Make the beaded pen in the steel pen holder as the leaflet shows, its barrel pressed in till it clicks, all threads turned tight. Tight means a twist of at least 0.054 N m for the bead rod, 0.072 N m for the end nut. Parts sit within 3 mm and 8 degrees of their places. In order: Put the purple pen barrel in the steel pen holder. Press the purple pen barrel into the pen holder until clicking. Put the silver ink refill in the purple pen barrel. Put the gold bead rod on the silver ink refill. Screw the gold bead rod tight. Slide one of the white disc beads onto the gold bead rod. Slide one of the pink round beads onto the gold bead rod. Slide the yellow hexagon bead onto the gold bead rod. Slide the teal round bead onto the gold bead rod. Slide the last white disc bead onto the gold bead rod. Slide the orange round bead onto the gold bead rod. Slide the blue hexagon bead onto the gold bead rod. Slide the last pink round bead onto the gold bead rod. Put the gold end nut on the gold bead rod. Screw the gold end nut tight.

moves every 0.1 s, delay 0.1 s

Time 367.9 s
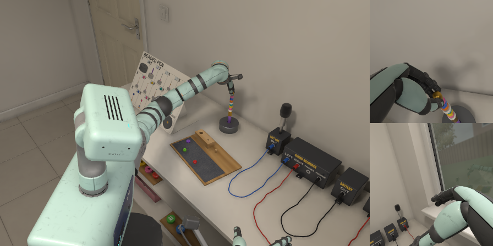C539 R538638330545544578589479460081t513490603i518589604m503590605e448613252 L556694552532594490472500404009t513473604i521452606m505452606e474678499

L502498502500544499500t500498499i499502499m500501499
L501498500500530499500t500501500i500499500m500499500
L499498498501506500500t500501500i500498500
L497499497501482500500t500501500i500498500m500497500
L496499497500462500500t500502500i500497500m500497500
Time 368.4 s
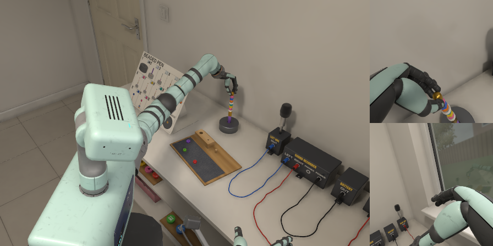C539 R539638330545544578589479460081t513490603i518589604m503590605e448613252 L557694552524594476431500428012t513476604i521450605m505451605e477676499

L497498496500450500500m500497500
L498498495500446500500t500501500i500497500m500497500
L499498495500447500500t500497500i499504500m500503500
L500498496500456499500t500495500i499506500m500505500
L501498497500470499500m500505500
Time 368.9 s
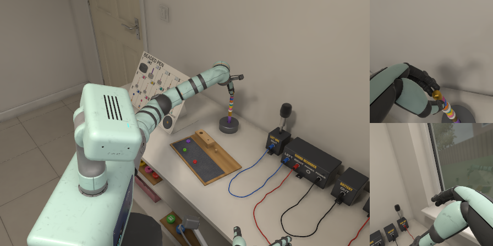C539 R538638330545544578589479460081t513490603i518589604m503590605e448613252 L556694551533594505515500401014t513476604i520449606m505449606e480675498

L499498499500494500500t500498500i500501499m500500499
L498498500500518500500t500497499i500503498m500503498
L498499501499538500500t501493498i499505498m500505498
L498498501499550500500t501491497
L499498502500554499500t501491497i499506498m499505498
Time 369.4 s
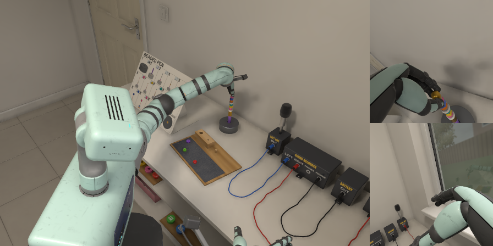C539 R538638330545544578589479461081t513490603i518589604m503590605e448613252 L557694551533594497492499400010t513473604i520452605m506451605e473675500

L501498502500553499500t500493498i499505498m499504498
L501498501500544499500t500498499i500502499m500502499
L500498500500530499500t500501500i500499500m501499500
L499497499500506499500t500501500i500498500m501498500
L498497498500482500500t500502500i500498500m500497500
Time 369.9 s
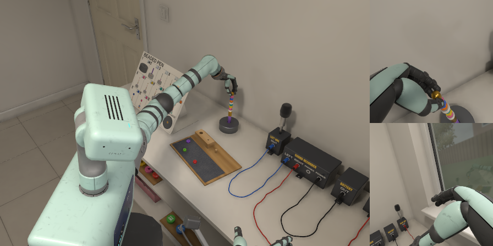C539 R539638330545544578589479460081t513490603i518589604m503590605e448613252 L557694552523594474426500432011t513475604i521451605m506451605e478674499

L497497497500462500500
L497498496500450500500m500499500e488501503
L499498495500446500500t500499500i500497500m500498500e505497498
L500498495500447500500t499498500i499503500m500502500e524495494
L500498497501456500500t499496500i499505500m500505500
